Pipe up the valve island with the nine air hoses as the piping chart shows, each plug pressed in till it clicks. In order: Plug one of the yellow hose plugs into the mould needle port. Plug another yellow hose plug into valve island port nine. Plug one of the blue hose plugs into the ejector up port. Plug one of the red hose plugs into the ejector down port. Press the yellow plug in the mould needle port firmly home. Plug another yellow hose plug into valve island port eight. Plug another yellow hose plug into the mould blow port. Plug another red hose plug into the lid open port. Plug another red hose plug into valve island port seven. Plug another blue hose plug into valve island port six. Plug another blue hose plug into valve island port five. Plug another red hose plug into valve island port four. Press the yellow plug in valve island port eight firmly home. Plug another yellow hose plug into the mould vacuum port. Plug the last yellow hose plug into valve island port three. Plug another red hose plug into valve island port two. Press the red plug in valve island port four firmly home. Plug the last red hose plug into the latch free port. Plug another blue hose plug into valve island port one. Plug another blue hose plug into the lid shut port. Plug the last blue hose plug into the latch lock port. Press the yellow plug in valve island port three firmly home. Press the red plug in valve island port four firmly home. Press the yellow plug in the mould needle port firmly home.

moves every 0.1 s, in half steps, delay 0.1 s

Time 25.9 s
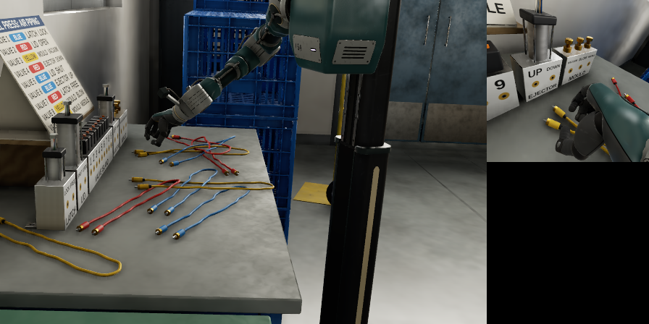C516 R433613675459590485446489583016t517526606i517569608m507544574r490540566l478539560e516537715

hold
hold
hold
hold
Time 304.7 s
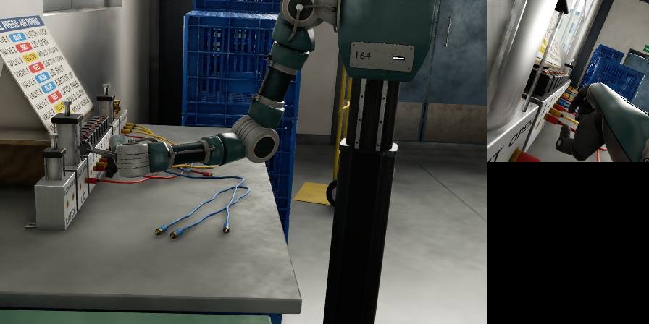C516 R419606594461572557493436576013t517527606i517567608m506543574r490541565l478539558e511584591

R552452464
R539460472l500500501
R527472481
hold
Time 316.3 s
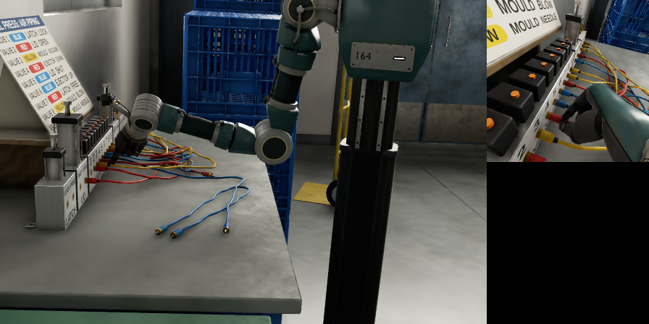C516 R417609615453588504496493600000t515539624i516555626m506544571r490540563l479539557e522586596

R482494495t508546468m500500497r500500497l500500498
R480494495t508543470m500500497l500500498
R480492497t509541471i513447461m500500497r499501497
R482494497i513446461m500500497l500501498e488496507
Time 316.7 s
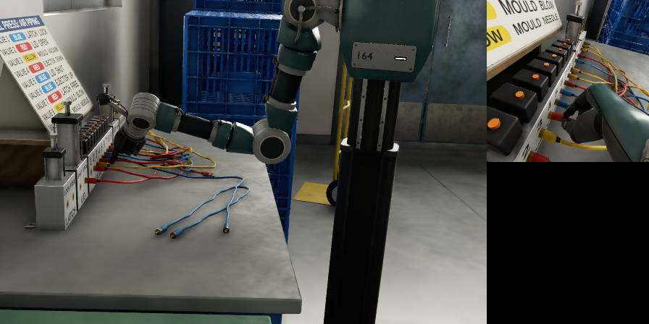C516 R416608615454589505497493600000t513545622i515560627m507544566r491540559l479539553e520585595

R488496499
R494496500
R494496500m500501499r500502499l500501499
R494496498
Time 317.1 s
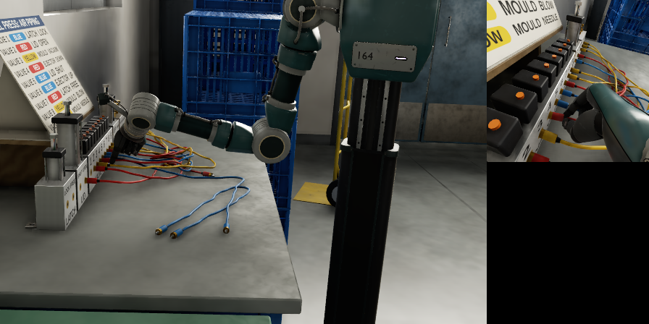C516 R416608615454589505497493600000t513545621i515560627m507544564r490541557l479540552e520585596

hold
hold
R492498496
R492500492
R488500491
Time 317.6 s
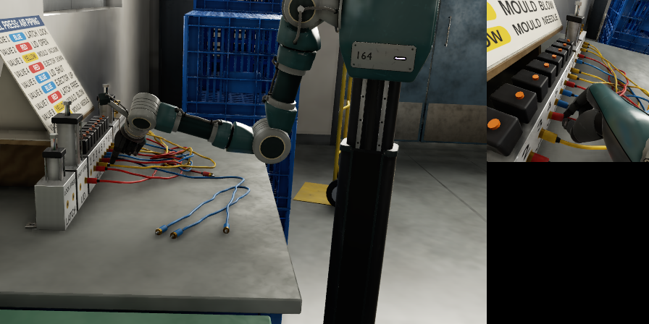C516 R416608615454588505497493600000t513545621i515560627m507545563r490542556l478541551e521585596

R484498491
R482496493
hold
R488496495
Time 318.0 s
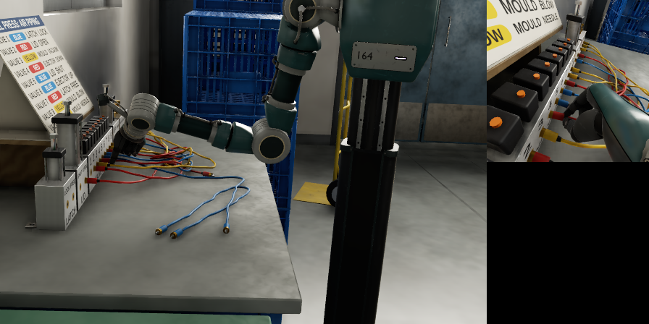C516 R416609614454589505497493600000t513547621i515562627m507545563r490542556l478541551e520585595

R494498496
hold
R494498496
hold
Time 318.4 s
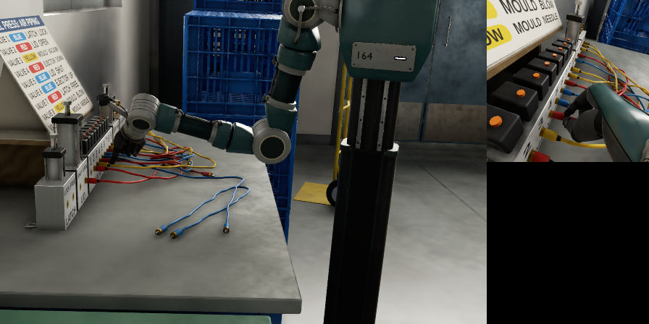C516 R416609614454588505497493600000t513547621i515562627m507545563r490542556l478541551e521585595

hold
R498500494500508510500
R500500494501518516500
R498500494501516514500
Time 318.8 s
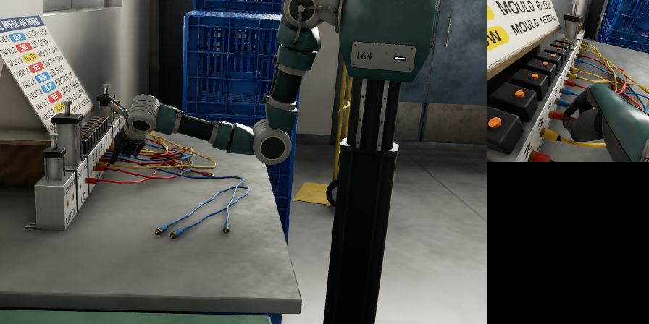C516 R416609614451587507501493600000t513547621i515562627m507545563r490542556l478541551e521586594

R492496496
R488494495
R484494495
R484494495
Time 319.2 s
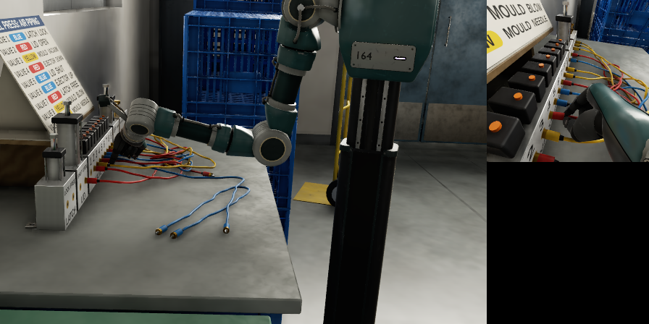C516 R416609614448585510507493599000t513548620i515562627m507545563r490542556l478541551e521586591

Rt510535474i514441459l500501500
R492496500
R498498500r500501500
R498498500500498502500
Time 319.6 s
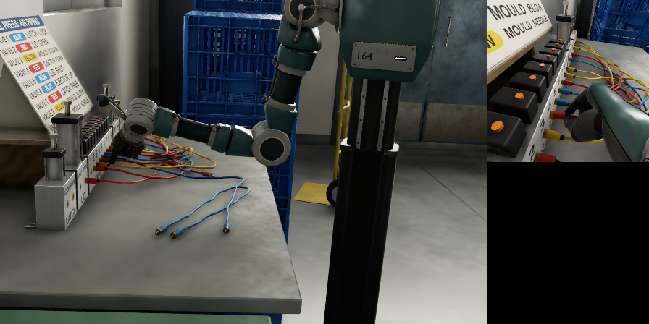C516 R415609614448585510507493599000t512549620i515564627m507545563r490542556l478542551e520586591

hold
hold
R500500496
R500504494
hold
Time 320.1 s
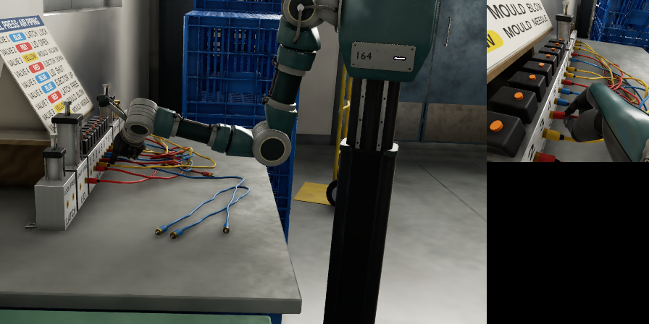C516 R415609613448585510507493599000t512549620i515564627m507545563r490543556l478542551e521586591

R496502496
R496500498
hold
hold
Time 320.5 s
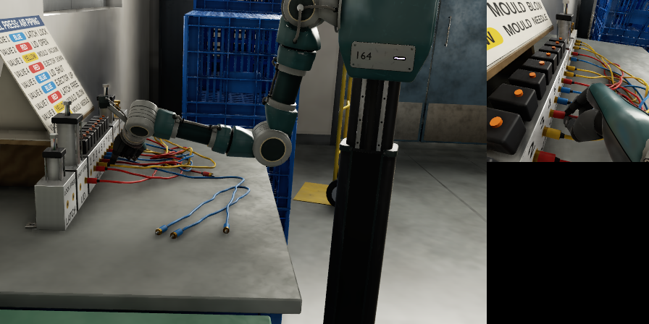C516 R415610613448585510507493599000t513549620i515564627m507545563r490543556l478542551e521586591

R496500496
R494500494
R492498492
R488498493
R486498493i514440460
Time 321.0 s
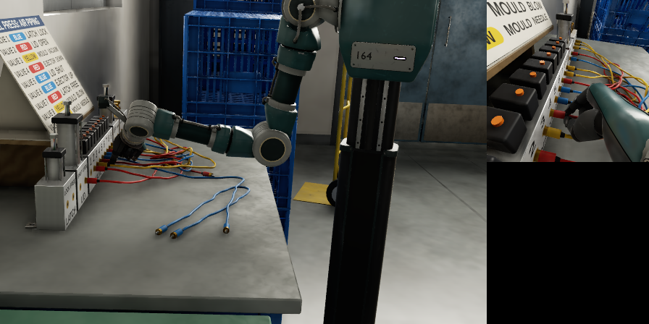C516 R415610613448585510508493599000t512550620i515565627m507545563r490543556l478542551e521586591

R484498493
R484498493
R486498493
R492498496
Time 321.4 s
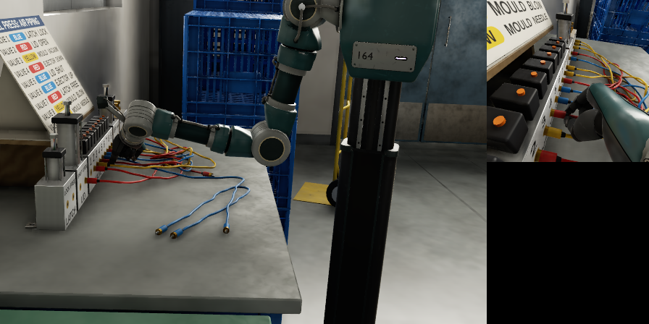C516 R415610613449585511508493599000t512550620i515565627m507545563r490543556l478542551e520586590

R498498498
Re504500510
hold
R496498496
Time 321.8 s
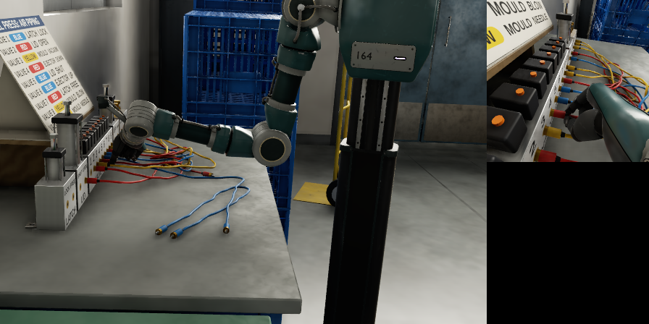C516 R415610613448585510508493599000t512550620i515565627m507545563r490543556l478542551e521586591

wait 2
R492498494
R488498493
R484498493
R480498491
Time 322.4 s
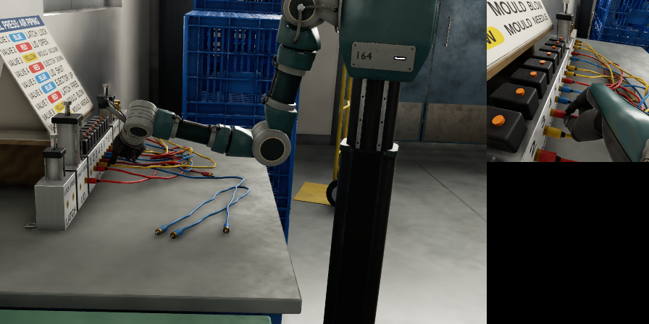C516 R415610613448585510508493599000t512550620i515565627m507545563r490543556l478542551e520586591

hold
hold
Rt510533475
hold
hold
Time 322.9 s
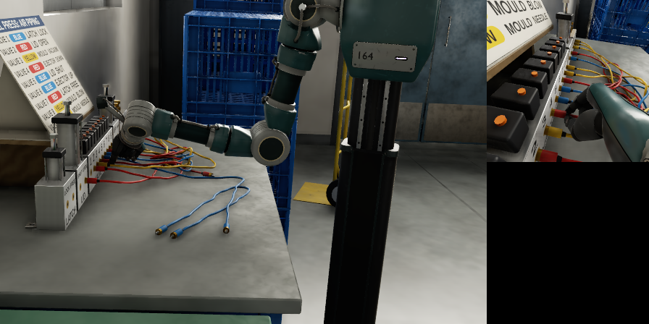C516 R415610613449585511508493599000t512551619i514566627m507545563r490543556l478542551e519586590

R488498495
R494498498
R498498498
R500498498
hold
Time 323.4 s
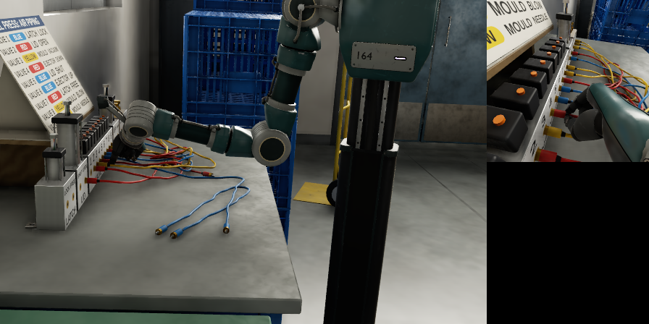C516 R415610613448585510508493599000t512551619i515566627m507545563r490543556l478542551e520586591

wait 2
R494500498
R490502498
R488502497
R484504497
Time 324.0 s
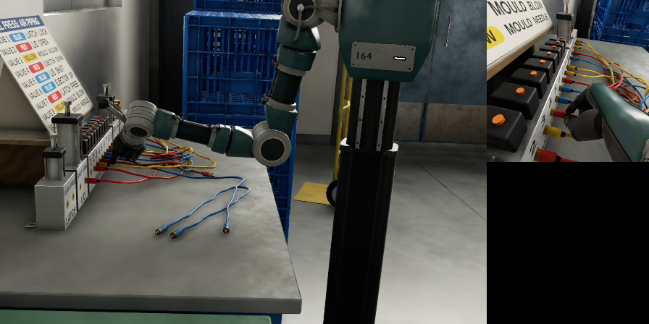C516 R415610613448585510507493599000t512551619i515566627m507545563r490543556l478542551e521586591

R480504497
hold
Rt510532476
hold
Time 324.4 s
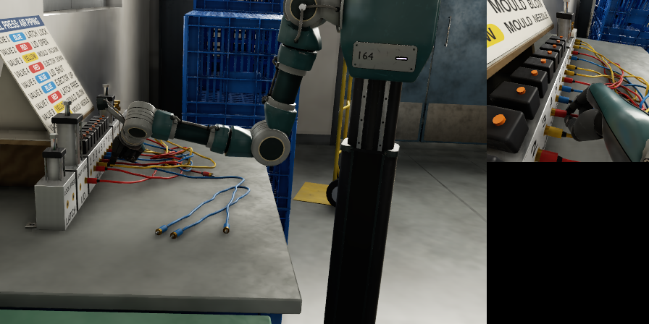C516 R415611613449585510508493599000t512552619i514566627m507545563r490543556l478542551e519586591

R484500497
hold
R486498495
R492494496
R496492496
R500492496
R502494496
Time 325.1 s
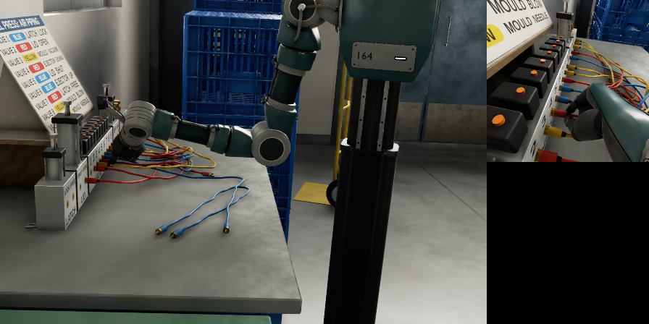C516 R415610613449585510508493599000t512552619i515566627m507545563r490543556l478542551e520586590

R504494498
R506496498
R506496498
R506498498
